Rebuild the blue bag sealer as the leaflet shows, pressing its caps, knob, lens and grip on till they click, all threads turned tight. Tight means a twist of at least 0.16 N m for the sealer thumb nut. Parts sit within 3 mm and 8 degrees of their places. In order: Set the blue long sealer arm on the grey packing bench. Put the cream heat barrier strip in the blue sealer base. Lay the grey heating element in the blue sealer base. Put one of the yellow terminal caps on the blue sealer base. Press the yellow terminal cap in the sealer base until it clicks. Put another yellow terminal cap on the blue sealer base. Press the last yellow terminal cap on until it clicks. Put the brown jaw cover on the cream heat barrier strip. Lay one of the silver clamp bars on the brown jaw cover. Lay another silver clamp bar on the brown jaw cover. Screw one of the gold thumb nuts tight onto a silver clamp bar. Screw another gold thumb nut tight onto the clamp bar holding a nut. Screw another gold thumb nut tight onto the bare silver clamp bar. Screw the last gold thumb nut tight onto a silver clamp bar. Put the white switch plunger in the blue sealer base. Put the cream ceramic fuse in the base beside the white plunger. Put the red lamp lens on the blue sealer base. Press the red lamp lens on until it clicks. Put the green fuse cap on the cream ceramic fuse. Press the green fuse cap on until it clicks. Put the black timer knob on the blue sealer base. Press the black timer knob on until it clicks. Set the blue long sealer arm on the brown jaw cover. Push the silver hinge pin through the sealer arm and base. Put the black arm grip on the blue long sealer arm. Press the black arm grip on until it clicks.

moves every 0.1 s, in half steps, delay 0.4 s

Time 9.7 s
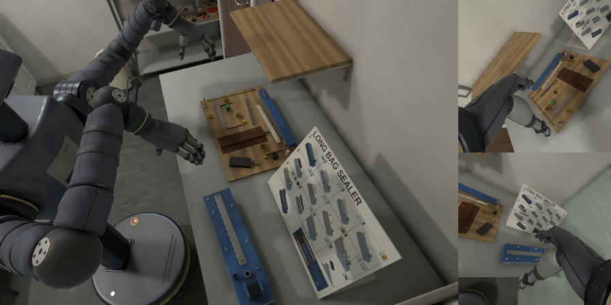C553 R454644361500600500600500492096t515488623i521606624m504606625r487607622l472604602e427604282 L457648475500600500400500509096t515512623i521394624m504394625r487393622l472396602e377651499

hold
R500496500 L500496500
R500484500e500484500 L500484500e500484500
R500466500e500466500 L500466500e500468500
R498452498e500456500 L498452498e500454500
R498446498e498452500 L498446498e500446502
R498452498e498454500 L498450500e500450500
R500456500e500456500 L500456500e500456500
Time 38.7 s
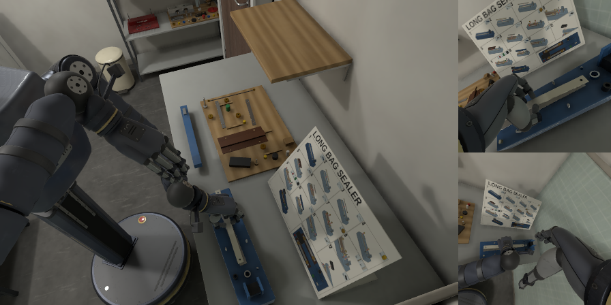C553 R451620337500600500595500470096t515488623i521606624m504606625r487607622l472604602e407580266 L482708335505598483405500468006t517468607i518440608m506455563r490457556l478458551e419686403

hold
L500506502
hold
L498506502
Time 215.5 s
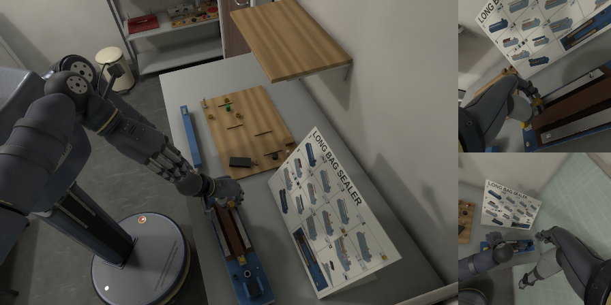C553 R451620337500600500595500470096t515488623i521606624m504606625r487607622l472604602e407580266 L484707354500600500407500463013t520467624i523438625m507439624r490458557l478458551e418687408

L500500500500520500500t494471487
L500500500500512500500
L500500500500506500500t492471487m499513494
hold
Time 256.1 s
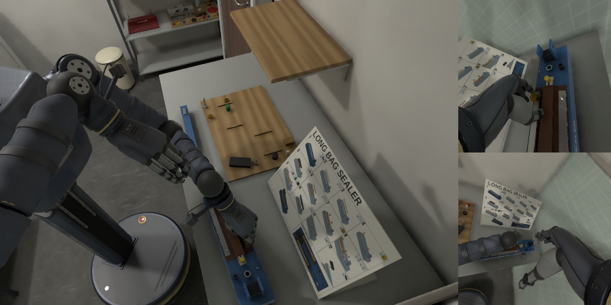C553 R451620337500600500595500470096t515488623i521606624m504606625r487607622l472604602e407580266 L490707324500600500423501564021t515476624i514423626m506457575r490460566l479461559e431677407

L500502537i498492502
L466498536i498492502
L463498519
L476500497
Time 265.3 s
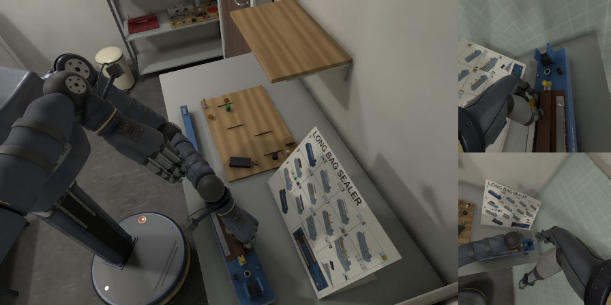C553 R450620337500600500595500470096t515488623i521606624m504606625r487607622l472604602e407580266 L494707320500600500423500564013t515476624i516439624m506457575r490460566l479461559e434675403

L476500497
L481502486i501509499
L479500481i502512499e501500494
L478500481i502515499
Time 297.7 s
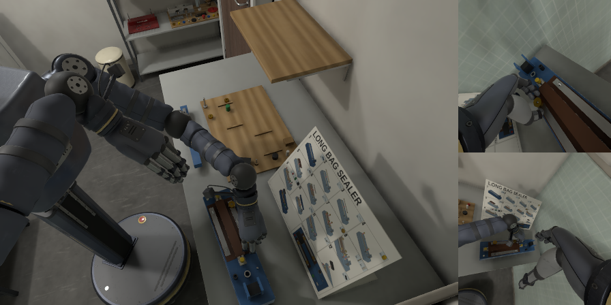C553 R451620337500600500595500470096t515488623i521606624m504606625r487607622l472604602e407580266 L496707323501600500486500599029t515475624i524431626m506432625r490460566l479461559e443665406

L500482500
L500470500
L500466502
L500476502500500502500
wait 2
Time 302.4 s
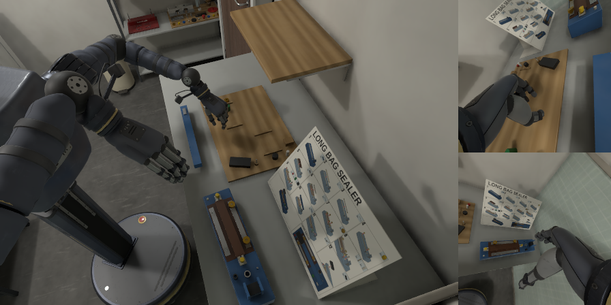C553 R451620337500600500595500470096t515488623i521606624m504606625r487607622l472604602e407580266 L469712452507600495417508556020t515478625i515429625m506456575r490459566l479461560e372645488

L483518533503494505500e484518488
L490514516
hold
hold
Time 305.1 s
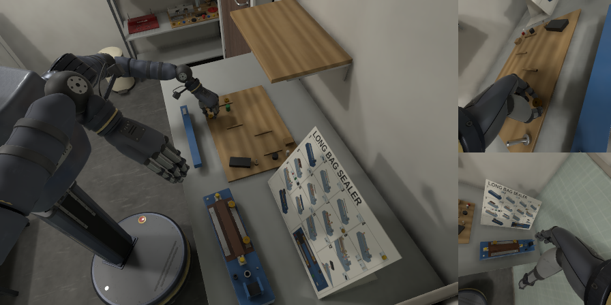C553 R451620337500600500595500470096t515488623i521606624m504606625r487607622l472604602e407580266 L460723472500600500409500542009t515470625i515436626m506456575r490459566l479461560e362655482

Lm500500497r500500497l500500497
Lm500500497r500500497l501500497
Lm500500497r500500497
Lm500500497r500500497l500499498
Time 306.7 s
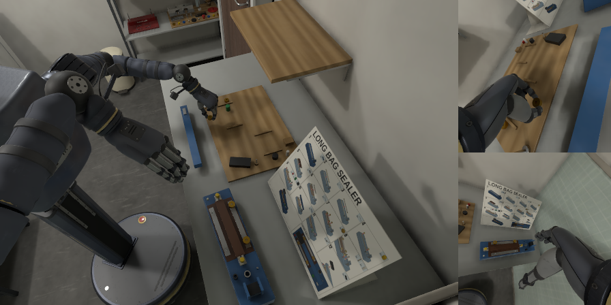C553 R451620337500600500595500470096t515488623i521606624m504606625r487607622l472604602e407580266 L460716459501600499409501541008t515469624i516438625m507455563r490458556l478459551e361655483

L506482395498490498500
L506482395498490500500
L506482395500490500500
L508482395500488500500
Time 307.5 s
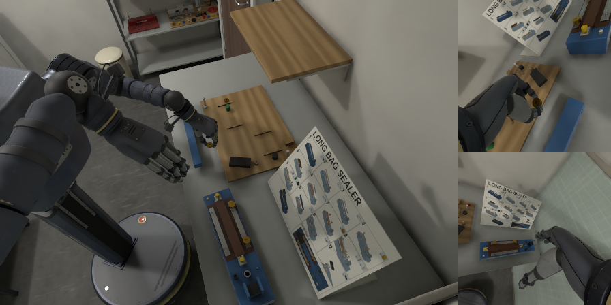C553 R451620337500600500595500470096t515488623i521606624m504606625r487607622l472604602e407580266 L463708414503600499404504529008t515469624i516438625m507455563r490458556l478458551e375675469

L508478395500484502500
L508480395500484502500
L506480395500484502500
L506482395500482502500
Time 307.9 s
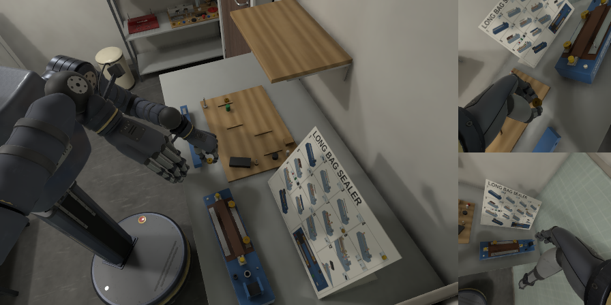C553 R451620337500600500595500470096t515488623i521606624m504606625r487607622l472604602e407580266 L464705394503600499402503520008t515469624i516438625m507455563r490458556l478458551e384685456

L508486397500482502500e551504396
L509490402500482502500e554492411
L508498416500484502500e539490424
L506508432500486502500e518494436
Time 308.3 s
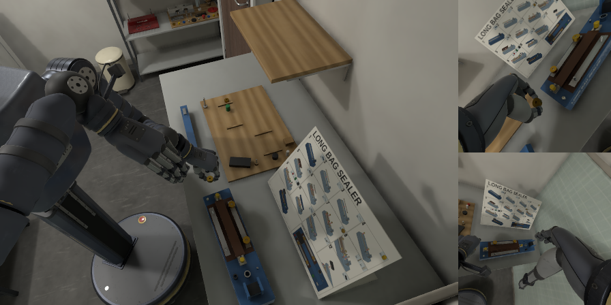C553 R451620337500600500595500470096t515488623i521606624m504606625r487607622l472604602e407580266 L466700369501600499400501506008t515469624i516438625m507455563r490458556l478458551e399694426

L503518456500490500500
L501520476
L500514492
L500506500
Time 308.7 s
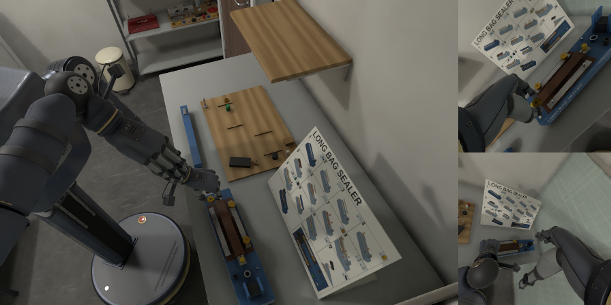C553 R451620337500600500595500470096t515488623i521606624m504606625r487607622l472604602e407580266 L468699351500600500400500493008t515469624i516438625m507455563r490458556l478458551e407692409

hold
hold
hold
L500502502
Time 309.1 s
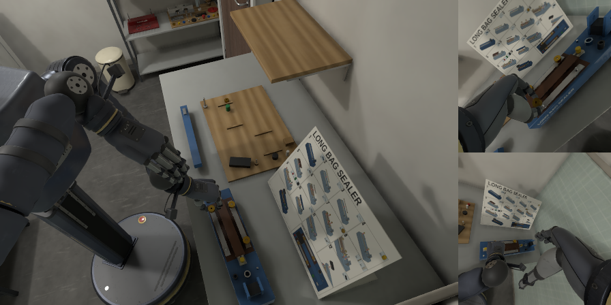C553 R451620337500600500595500470096t515488623i521606624m504606625r487607622l472604602e407580266 L468702348500600500400500491008t515469624i516438625m507455563r490458556l478458551e407692407

L500506502
L500510502
L500510500t502489497i501510497r500499499
L500508500
L500508500
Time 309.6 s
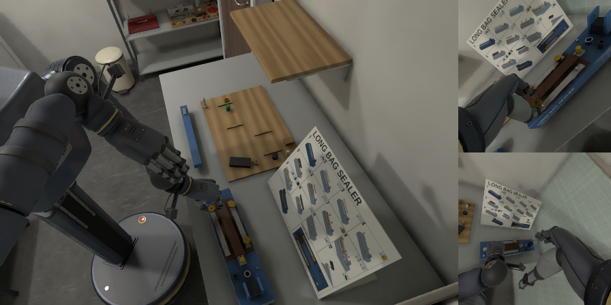C553 R451620337500600500595500470096t515488623i521606624m504606625r487607622l472604602e407580266 L468703348500600500400500491008t515469624i516438625m507455563r490458556l478458551e406692407

L500510500
L498510500
L498508500
L500508500
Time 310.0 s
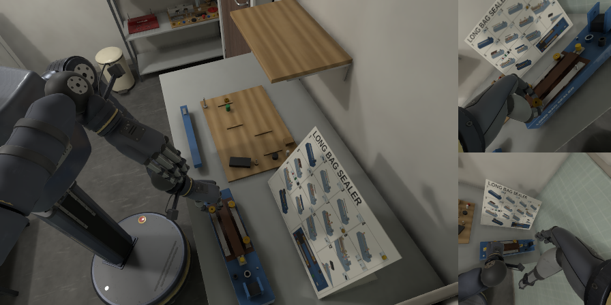C553 R451620337500600500595500470096t515488623i521606624m504606625r487607622l472604602e407580266 L468705348500600500400500491008t516469624i515438625m507455563r490457556l478458551e405693408

L500508500
hold
hold
hold
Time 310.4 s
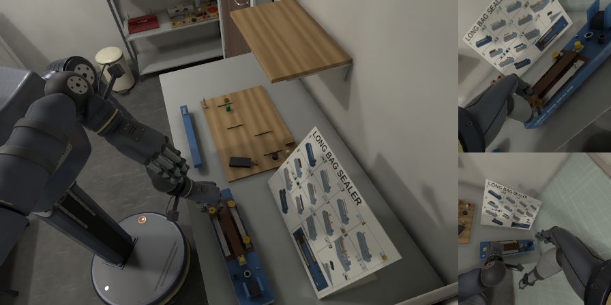C553 R451620337500600500595500470096t515488623i521606624m504606625r487607622l472604602e407580266 L468707348500600500400500491008t516469624i515438625m507455563r490457556l478458551e405693408

L500500500t501494499i501506499
L500498500t500499500i500501500
Lt500501500i500499500
L502500502502498500500t500503500i500498500
L506500511t500504500i500496500
L504500517t500505500i500495500m500500502r500501502l500501501
L481500510i499492500m500501505r500501504l500501503
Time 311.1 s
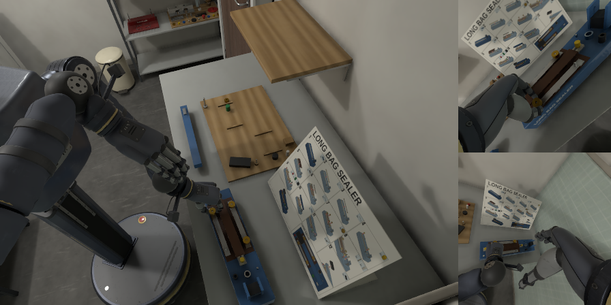C553 R451620337500600500595500470096t515488623i521606624m504606625r487607622l472604602e407580266 L468707348500600500400500491009t516470625i515436626m507455563r490457556l478458551e404693408

L459502499t499502500i499494500m500500506r500502507l501502506
L466502489m500500506
L486500481m500500506r500500502l500500502
L497500477500502502500r500500502l500500502
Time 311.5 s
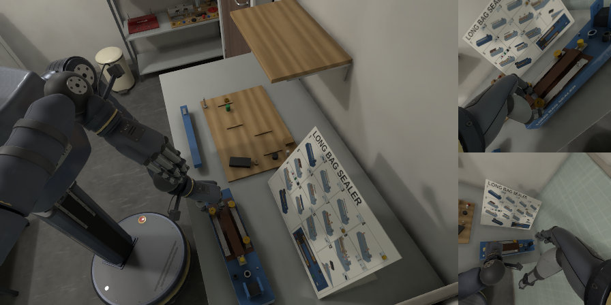C553 R451620337500600500595500470096t515488623i521606624m504606625r487607622l472604602e407580266 L468707350500600501400500491016t516475625i515433625m507455564r490458557l478459551e404693410

L497500475i502508500r500500502
L497500475i503512500m500500502
L499500477i503514499r500500502l500500502
L521500488i502516498
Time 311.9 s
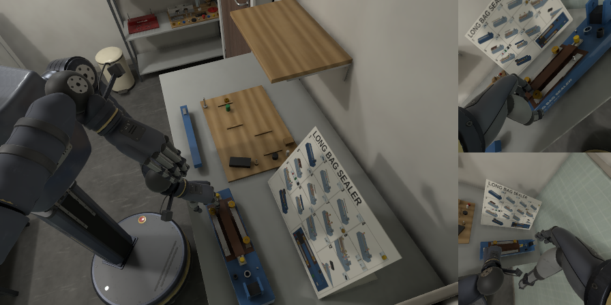C553 R451620337500600500595500470096t515488623i521606624m504606625r487607622l472604602e407580266 L463707348500600501401501490023t515476625i513421626m507456572r490459562l478460556e402694408

L542500505i501514498l501500501e528490502
L535498528t500499500i501508498e520494523
L509500543i499498501
L474500527i499494501
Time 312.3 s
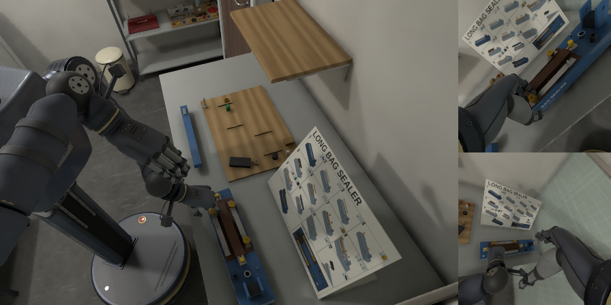C553 R451620337500600500595500470096t515488623i521606624m504606625r487607622l472604602e407580266 L464708344500600501400500491020t515476625i515426626m507456574r490459565l478461559e403693405

L452500504i499493501
L462502488i499495501
L484500478
L497500477i501506500
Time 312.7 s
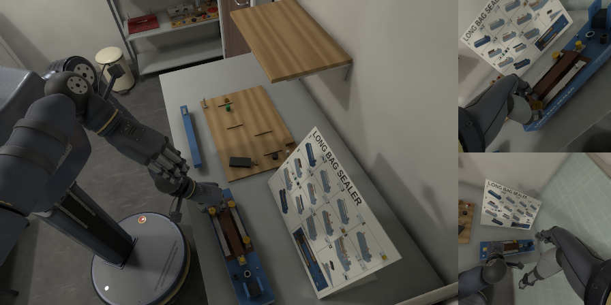C553 R451620337500600500595500470096t515488623i521606624m504606625r487607622l472604602e407580266 L469707350500600500400500491015t515476625i516436625m507456574r490459566l479461559e404693410

L497502475i502510499
L495502474i502512499
L497502475i503514498
L519502488i503516498
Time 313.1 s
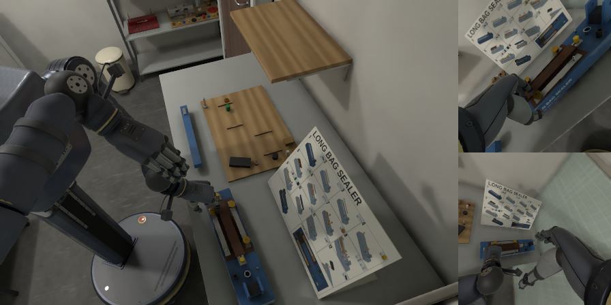C553 R451620337500600500595500470096t515488623i521606624m504606625r487607622l472604602e407580266 L463707348500600501400500490022t515476625i513421626m507456574r490459566l479461559e402694408

L540500504i502515497
L533498528i501509498
L508498541i499498501
L474500527i499494502e485508530
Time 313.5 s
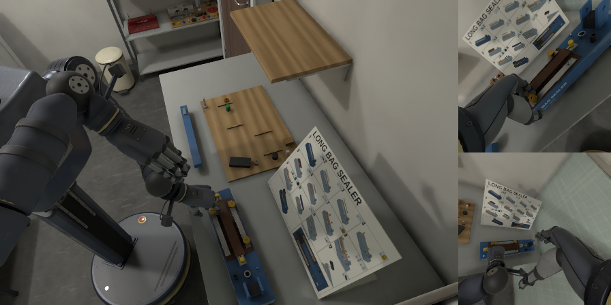C553 R451620337500600500595500470096t515488623i521606624m504606625r487607622l472604602e407580266 L464708344500600501400500491020t515476625i515426626m507456574r490459566l479461559e403693405

L454500504i499494501
L464502486i499496500
L484500478
L495500476
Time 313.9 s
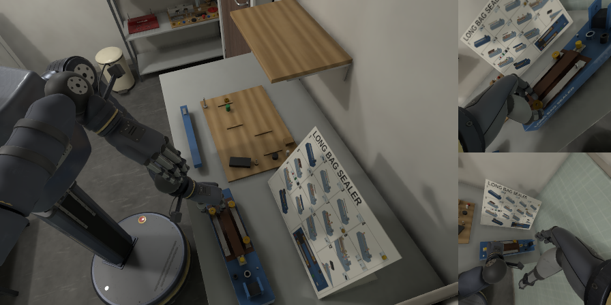C553 R451620337500600500595500470096t515488623i521606624m504606625r487607622l472604602e407580266 L469707350500600500400500491015t515476625i516436625m507456574r490459566l479461559e404693410

L497500475i502509499
L496500472i503512499
L497500475i503515499
L519500486i503517498
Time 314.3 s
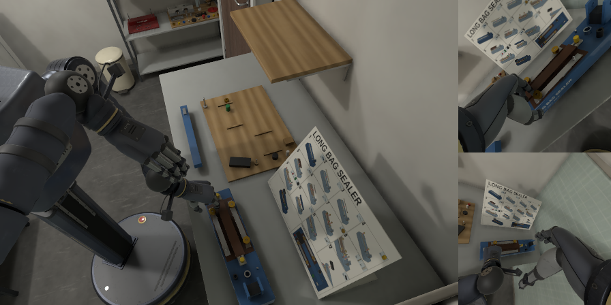C553 R451620337500600500595500470096t515488623i521606624m504606625r487607622l472604602e407580266 L463707349500600501400500490022t515476625i513422626m507456574r490459566l479461559e402694409

L542500505i501515498
L533500528i500509498
L508500541i499497501
L474500527i499493501
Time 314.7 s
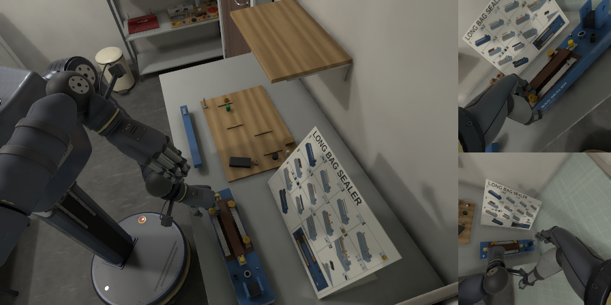C553 R451620337500600500595500470096t515488623i521606624m504606625r487607622l472604602e407580266 L464707345500600501400500491021t515476625i515424626m507456574r490459566l479461559e403694406

L454500504i499492502
L462500486i499494501
L486500479
L497502477i501506499
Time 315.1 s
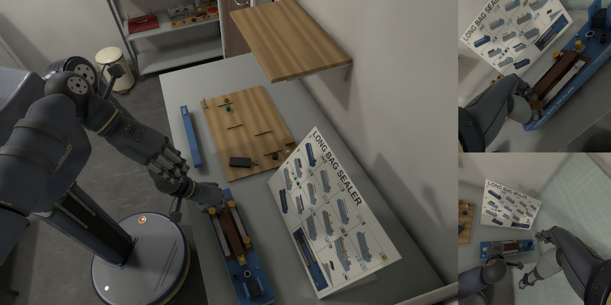C553 R451620337500600500595500470096t515488623i521606624m504606625r487607622l472604602e407580266 L469707349499600500400500491014t515476625i516439624m507456574r490459566l479461559e405693408

L497502475i502509499
L495502474i503512499e507496487
L497500475i503515498
L521500488i503517498
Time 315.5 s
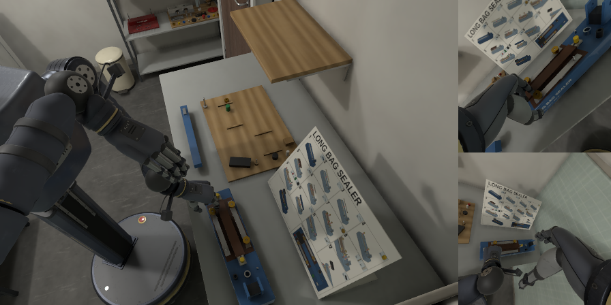C553 R451620337500600500595500470096t515488623i521606624m504606625r487607622l472604602e407580266 L464707348500600501400500490022t515475625i513421626m507456574r490459566l479461559e402694408

L542500505i501515498
L533498528i501509498
L508500541i499497501
L474500527i499493501
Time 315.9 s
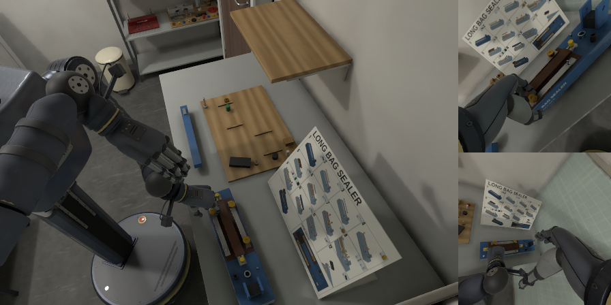C553 R451620337500600500595500470096t515488623i521606624m504606625r487607622l472604602e407580266 L464707345500600501400500491021t515476625i515424626m507456574r490459566l479461559e403694406

L454500504i499493501
L462500488i499495501
L484500478
L497502475i501506500
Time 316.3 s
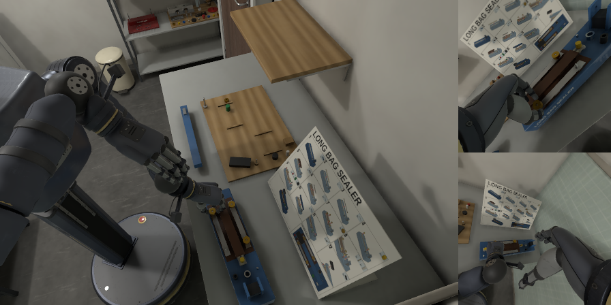C553 R451620337500600500595500470096t515488623i521606624m504606625r487607622l472604602e407580266 L469707350500600500400500491015t515476625i516437624m507456574r490459566l479461559e404693410

L497502475i502509499
L495502474i502512499
L497502475i503514498
L519500488i503516498e520492492
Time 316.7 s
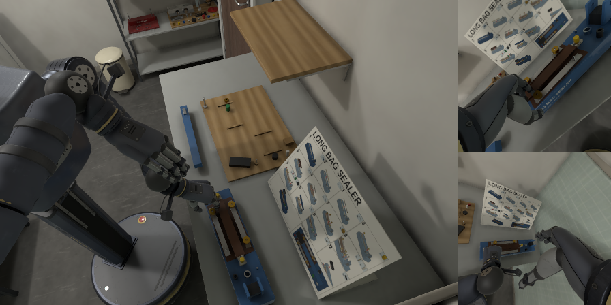C553 R451620337500600500595500470096t515488623i521606624m504606625r487607622l472604602e407580266 L464707348500600501400500490022t515475625i513422626m507456574r490459566l479461559e402694408

L540500504i502515497
L535498528i501509498
L508500541i499498501
L474500527i499493502
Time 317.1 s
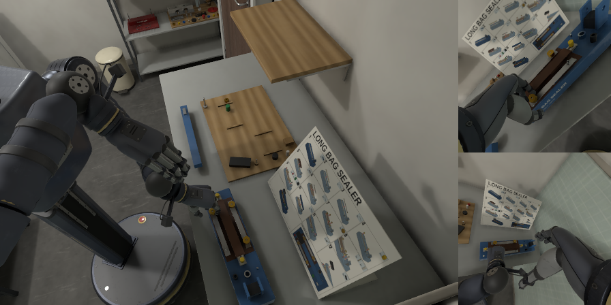C553 R451620337500600500595500470096t515488623i521606624m504606625r487607622l472604602e407580266 L464708344500600500400500491019t515476625i515427626m507456574r490459566l479461559e404693405

L452500504i499493501
L462502488i499495501
L486500479
L497500475i501507500
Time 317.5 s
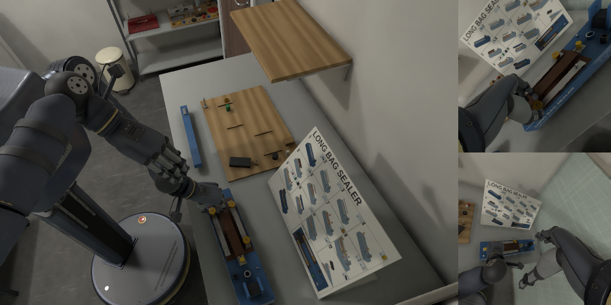C553 R451620337500600500595500470096t515488623i521606624m504606625r487607622l472604602e407580266 L469707349499600500400500491015t515476625i516438624m507456574r490459566l479461559e405693409

L497502475i502510499
L495502474i502512498
L497502477i503514498
L519500488i503516498
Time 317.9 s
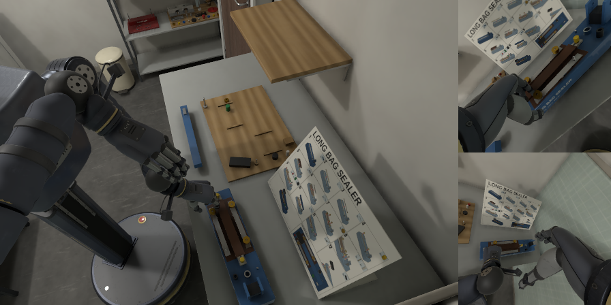C553 R451620337500600500595500470096t515488623i521606624m504606625r487607622l472604602e407580266 L464707348500600501400500490022t515476625i513422626m507456574r490459566l479461559e402694408

L541500501i502515498
L536498506i501509498
L516500503i499498501
Li499493501
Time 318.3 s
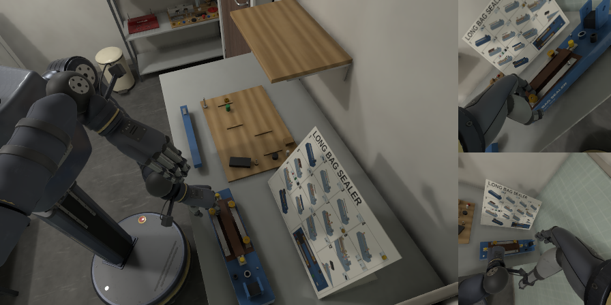C553 R451620337500600500595500470096t515488623i521606624m504606625r487607622l472604602e407580266 L464708344500600501400500491020t515476625i515426626m507456574r490459566l479461559e403693405

hold
L498500502i499492501
L497500522e499502522
L494500540e494506538
